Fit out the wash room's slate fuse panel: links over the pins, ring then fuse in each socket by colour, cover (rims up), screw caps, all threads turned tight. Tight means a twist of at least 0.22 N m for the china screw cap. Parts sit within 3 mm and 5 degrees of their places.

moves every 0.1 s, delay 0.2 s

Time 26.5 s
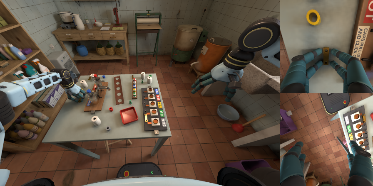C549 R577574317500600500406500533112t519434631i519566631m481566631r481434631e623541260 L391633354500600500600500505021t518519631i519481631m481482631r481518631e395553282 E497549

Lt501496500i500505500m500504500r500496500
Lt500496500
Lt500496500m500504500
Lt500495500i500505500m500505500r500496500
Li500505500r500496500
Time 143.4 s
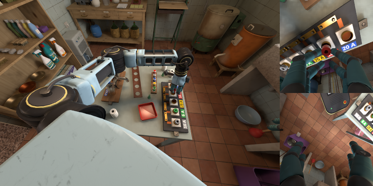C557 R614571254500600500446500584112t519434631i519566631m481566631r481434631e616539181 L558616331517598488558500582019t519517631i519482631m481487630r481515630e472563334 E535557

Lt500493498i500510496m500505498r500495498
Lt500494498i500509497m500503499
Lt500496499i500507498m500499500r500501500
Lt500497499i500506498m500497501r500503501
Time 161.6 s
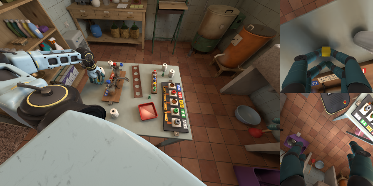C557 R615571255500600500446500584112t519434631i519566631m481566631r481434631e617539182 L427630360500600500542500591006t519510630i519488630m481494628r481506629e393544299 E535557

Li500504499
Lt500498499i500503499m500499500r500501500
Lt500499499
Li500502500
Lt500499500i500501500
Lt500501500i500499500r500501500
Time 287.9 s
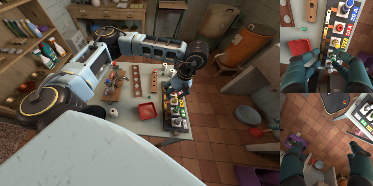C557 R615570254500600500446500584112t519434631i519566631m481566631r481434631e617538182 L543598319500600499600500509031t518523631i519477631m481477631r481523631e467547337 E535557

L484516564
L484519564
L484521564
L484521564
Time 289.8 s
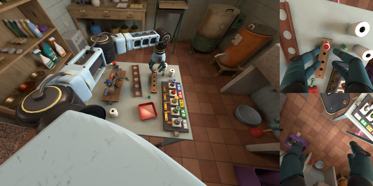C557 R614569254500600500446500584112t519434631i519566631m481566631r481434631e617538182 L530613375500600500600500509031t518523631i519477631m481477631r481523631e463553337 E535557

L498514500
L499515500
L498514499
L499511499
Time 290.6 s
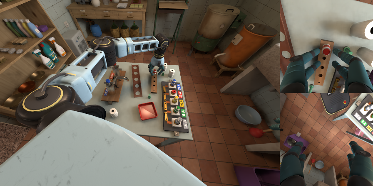C557 R614569254500600500446500584112t519434631i519566631m481566631r481434631e617538182 L529621375500600500600500509031t518523631i519477631m481477631r481523631e464556337 E535557

hold
Lt500494500i500506500m500505500r500496501
hold
Lt500494500i500506500m500505500r500496500
Lt500499500i500502500m500501500
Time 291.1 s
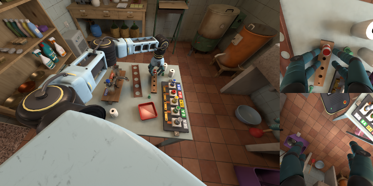C557 R614569254500600500446500584112t519434631i519566631m481566631r481434631e617538182 L529622375500600500600500509021t518518631i519481631m481481631r481520631e464556337 E535557

Lt500495498i500507498m500507498r500493498
Lt500491497i500513495m500512496r500487496
Lt500489496i500517493m500516494r500484494
hold
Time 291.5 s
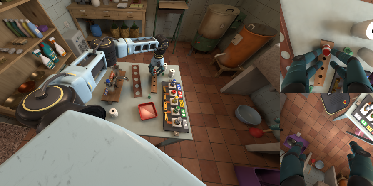C557 R614569254500600500446500584112t519434631i519566631m481566631r481434631e617538182 L529622375500600500600500509017t518516631i519483631m481487630r481513630e464556337 E535557

Lt500490496
Lt500491497i500514495m500503499r500497499
Lt500492498i500513496m500501500r500499500
L499499500t500493498i500512496
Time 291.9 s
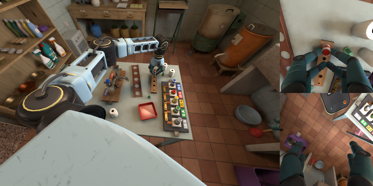C557 R614569254500600500446500584112t519434631i519566631m481566631r481434631e617538182 L529622375500600500600500509016t518516631i519483631m481493627r481507627e464556337 E535557

L499496500t500494498i500511496m500499500r500500501
L499493499t500495498i500509497m500498501r500502501
L499488499t500496499i500507498m500496501r500504501
L499482499t500497499i500506498m500496501r500505501
L499480500i500505498m500496501
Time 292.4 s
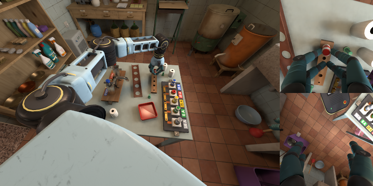C557 R614569254500600500446500584112t519434631i519566631m481566631r481434631e617538182 L529620375500600500600500509016t518516631i519483631m481491628r481509629e463555337 E535557

L499481499t500496499i500507498m500499501r500501501
L499487499t500493498i500511496m500504499r500496499
L499492499t500492497i500513495m500506497r500493497
Lm500505498r500495498
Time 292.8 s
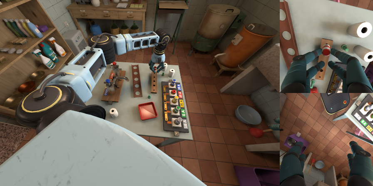C557 R614569254500600500446500584112t519434631i519566631m481566631r481434631e617538182 L529614375500600500600500509017t518516631i519483631m481489629r481511629e463553337 E535557

Lt500494498i500510497m500501500r500499500
Lt500495499i500509497m500498501r500502501
Li500508497r500502501
L501499497t500496499i500507498m500497501r500503501
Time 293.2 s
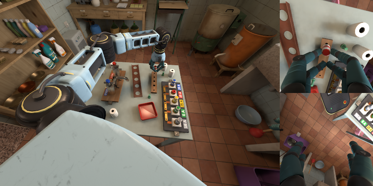C557 R614569254500600500446500584112t519434631i519566631m481566631r481434631e617538182 L529613375500600500600500509016t518516631i519483631m481492628r481508628e463552337 E535557

L503497492t500497499i500506498m500496501r500504501
L508492482i500505499m500496502r500504501
L514488471t500498499i500504499m500496502r500504501e502492500
L520484460t500496499i500506498m500499500r500501500
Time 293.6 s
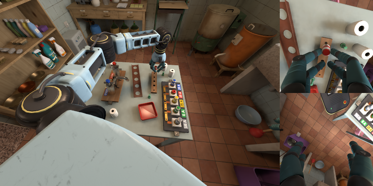C557 R614569254500600500446500584112t519434631i519566631m481566631r481434631e617538181 L531612373500600500600500509017t518516631i519483631m481489629r481511629e463552337 E535557

L525481452i500508498m500502500r500498500
L527481446t500495498i500509497m500504499r500496499
L529483443t500494498i500510497
L529489442t500495498i500508497m500501499r500499499
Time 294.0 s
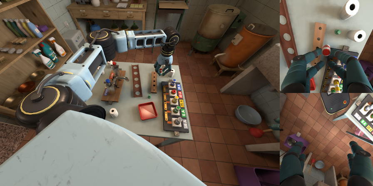C557 R614569254500600500446500584112t519434631i519566631m481566631r481434631e617538182 L539606358500600501600500509017t518516631i519483631m481489630r481511629e465549337 E535557

L530495442t500497499i500506498m500498500r500502500
L528502445i500505498m500497501r500503501
L524507451
L519510461t500495499i500509497m500501500r500498500
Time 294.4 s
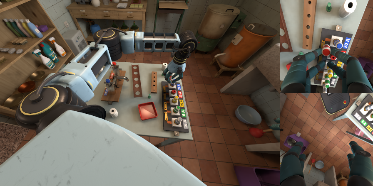C557 R614569254500600500446500584112t519434631i519566631m481566631r481434631e617538182 L550604338500600501600500509017t518516631i519483631m481489629r481511629e473548336 E535557

L512510473t500494498i500510497m500504499r500496499
L507508484
Lt500495498i500508497m500501499r500499499
Lt500496499i500506498m500498500r500502501
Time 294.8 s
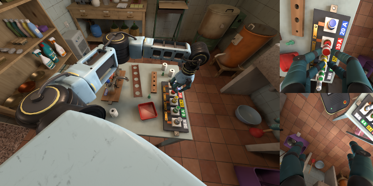C557 R614569254500600500446500584112t519434631i519566631m481566631r481434631e616538182 L555607327500600500600500509016t518516631i519483631m481491629r481509629e479550334 E535557

Lt500497499i500505498m500496501r500504501
Lt500498499
hold
Lt500495499i500508498m500502500r500499500
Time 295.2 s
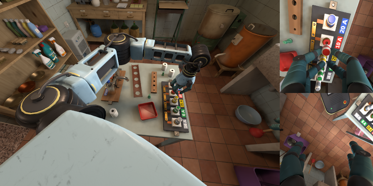C557 R614569254500600500446500584112t519434631i519566631m481566631r481434631e616538182 L556608326500600500600500509017t518516631i519483631m481488629r481512629e480550333 E535557

Lt500492498i500512496m500506498r500494498
Lt500490496i500515494m500509496r500490496
Lt500492497i500513495m500506497r500494497
Lt500494498i500510497m500499500r500501500
Lt500496499i500508497m500497501r500504501
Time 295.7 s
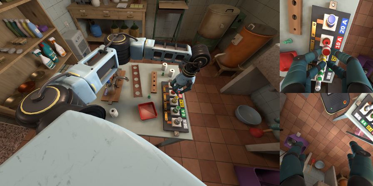C557 R614569254500600500446500584112t519434631i519566631m481566631r481434631e616538182 L556608326500600500600500509016t518515631i519484631m481493628r481507628e479550333 E535557

Lt500497499i500507498m500496502r500504502
Li500506498m500496502r500504502
Lr500502501
Li500507498m500499500
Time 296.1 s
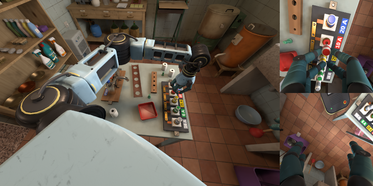C557 R614569254500600500446500584112t519434631i519566631m481566631r481434631e616538182 L556608326500600500600500509017t518516631i519483631m481490629r481510629e479550333 E535557

hold
Lt500495499r500499500
Li500508497m500501499
L498500500i500509497m500502499r500498499
L498501502i500508498m500501500r500499500
L498502504t500496499i500506498m500498501r500501500
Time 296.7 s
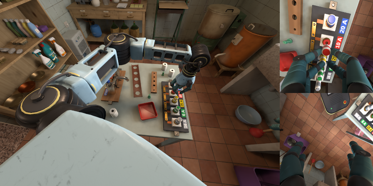C557 R614569254500600500446500584112t519434631i519566631m481566631r481434631e616538182 L556608326500600500600500509017t518516631i519483631m481489629r481511629e479550333 E535557

L499503506t500497499i500505498m500497501r500503501
L499505505i500504499m500496501r500504501
L499506503t500498499m500497501
L498507501
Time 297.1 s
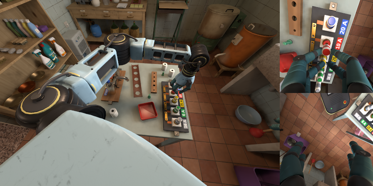C557 R614569254500600500446500584112t519434631i519566631m481566631r481434631e616538182 L556609328500600500600500509017t518516631i519483631m481488629r481512629e479551333 E535557

L498508500t500496499i500507498m500501500r500499500
L498509499t500494498i500510496m500505498r500496498
L499508499t500493498i500511496m500506498r500494498
L499506499t500494498i500510497m500504499r500496499
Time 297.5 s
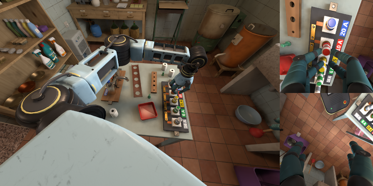C557 R614569254500600500446500584112t519434631i519566631m481566631r481434631e616538182 L556611328500600500600500509017t518516631i519483631m481487630r481513630e479552333 E535557

Li500509497m500501500r500499500
Lt500495499i500507498m500499501r500501501
Lt500496499i500506498m500497501r500503501
Lt500497499i500505498m500496501r500504501
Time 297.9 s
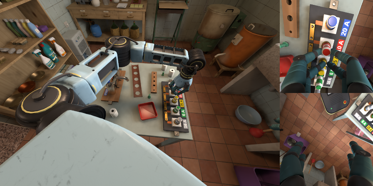C557 R614569254500600500446500584112t519434631i519566631m481566631r481434631e616538182 L556614328500600500600500509016t518516631i519483631m481491629r481509629e479553333 E535557

Lt500498499i500504499m500496501r500504501
Li500503499m500497501r500504501
Lt500497499i500505498m500499500r500501500
L498500500t500494498i500509497m500503499r500496499
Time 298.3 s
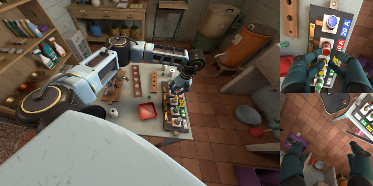C557 R614569254500600500446500584112t519434631i519566631m481566631r481434631e616538182 L556614328500600500600500509017t518517631i519483631m481487630r481513630e479553333 E535557

Lt500493498i500512496m500506498r500493498
Lt500492497m500507497r500493497
Lm500504498r500496498
Lt500494498i500509497m500499500r500501500
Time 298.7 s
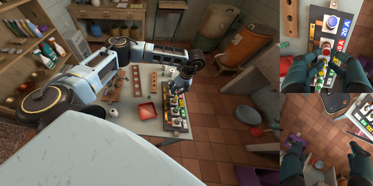C557 R614569254500600500446500584112t519434631i519566631m481566631r481434631e616538182 L556614328500600500600500509016t518516631i519484631m481490629r481509629e479553333 E535557

Lt500496498i500508497r500503501
Lt500497499i500506498m500498501r500502501
Lt500498500i500502499m500501500r500499500
Lt500501500i500499500m500501499r500499499
Lt500502500i500497500m500498500r500502500
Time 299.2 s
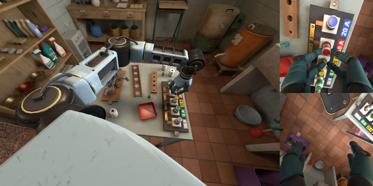C557 R614569254500600500446500584112t519434631i519566631m481566631r481434631e616538182 L556614328500600500600500509017t518516631i519483631m481491628r481509628e479553333 E535557

Lt500505500i500495500m500495500r500504500
Lt500515500i500485500m500482502r500518502
Lt500524500i500476500m500470503r500530503
Li500480500m500473503r500528503
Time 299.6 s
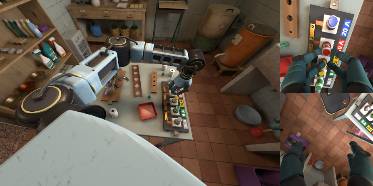C557 R614569254500600500446500584112t519434631i519566631m481566631r481434631e616538182 L556614328500600500600500509025t518520631i519479631m481488628r481511628e479553333 E535557

Lm500481501r500519501
hold
hold
Lr500502500
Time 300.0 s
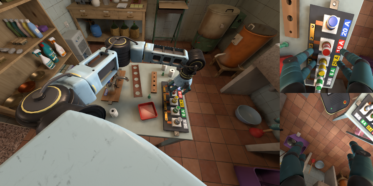C557 R614569254500600500446500584112t519434631i519566631m481566631r481434631e616538182 L556614328500600500600500509068t518542631i519458631m481460631r481540631e479553333 E535557

L498499500
L497495501
L495490503
L489483508
L482476514
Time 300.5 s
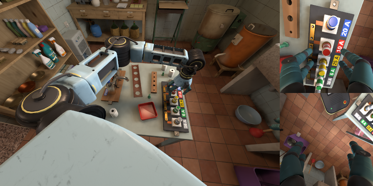C557 R614569254500600500446500584112t519434631i519566631m481566631r481434631e616538182 L555612328500600500600500509069t518543631i519457631m481458631r481542631e479552334 E535557

L472472522
L463471529500499500500
L457474534
L453479536
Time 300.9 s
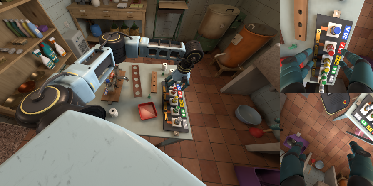C557 R614569254500600500446500584112t519434631i519566631m481566631r481434631e616538182 L549605334500600500600500509069t518543631i519457631m481458631r481542631e470548337 E535557

L450486537
L448492536
L447498534
L447503532
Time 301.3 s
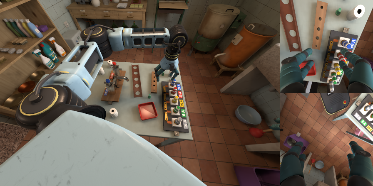C557 R615569254500600500446500584112t519434631i519566631m481566631r481434631e617538182 L533598347501600500600499509069t518543631i519457631m481458631r481542631e454546338 E535557

L448512530
L450521527e464504493
L454531524
L457537521
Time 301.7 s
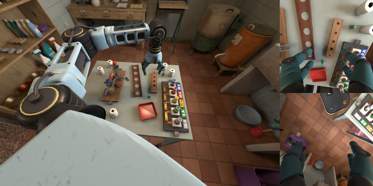C557 R615569254500600500446500584112t519434631i519566631m481566631r481434631e617538182 L515600358501600500600499509069t518543631i519457631m481458631r481542631e439548336 E535557

L461539518
L466536515501499500500
L474527511
L482518508
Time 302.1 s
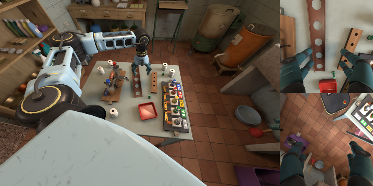C557 R615570254500600500446500584112t519434631i519566631m481566631r481434631e617538182 L500613366500600500600500510069t518543631i519457631m481458631r481542631e430551333 E535557

L490510504
hold
hold
hold
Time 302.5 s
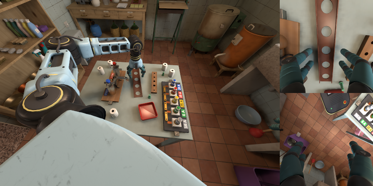C557 R615570254500600500446500584112t519434631i519566631m481566631r481434631e617538182 L494620369501600500599499510069t518543631i519457631m481458631r481542631e427552332 E535557

hold
hold
L499499499
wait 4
L500499499
L501499498
hold
L500500499
